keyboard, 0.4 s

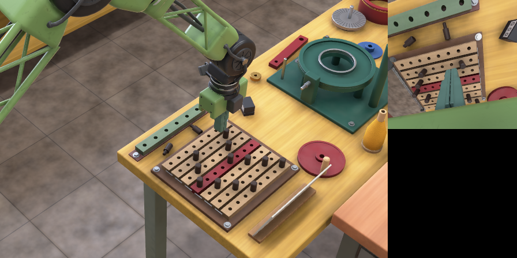R 99 1072 1062, 0 100 0, 69 1 72, 0. Camera 1134, 3 71 70, 100 -4 0

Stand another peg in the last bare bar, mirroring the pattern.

> d13 f16 w14
